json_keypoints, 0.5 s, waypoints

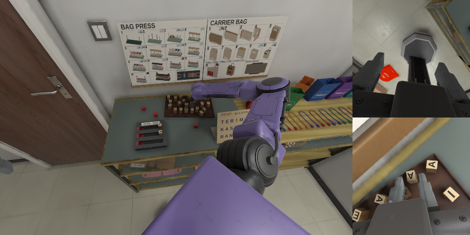R 461 -675 74, 29 -65 -70, -94 -32 -9, 27. L 427 176 406, 0 0 -100, 0 -100 0, 94. Head -46 51. Camera 103 -55 687, 44 -45 -78, -72 -69 0
{"right": {"points": [427.0, -596.7, 158.6, 483.5, -667.2, 76.2, 439.3, -682.3, 72.2]}, "left": {"points": [427.2, 175.9, 526.0, 427.2, 118.9, 406.0, 427.1, 232.9, 406.0]}, "head": [-0.807, 0.890]}

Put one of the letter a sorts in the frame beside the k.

{"right": {"points": [439.3, -619.4, 132.8, 495.8, -689.9, 50.4, 451.7, -705.0, 46.4]}, "left": {"points": [427.1, 176.4, 526.0, 427.3, 119.3, 406.0, 427.0, 233.3, 406.0]}}
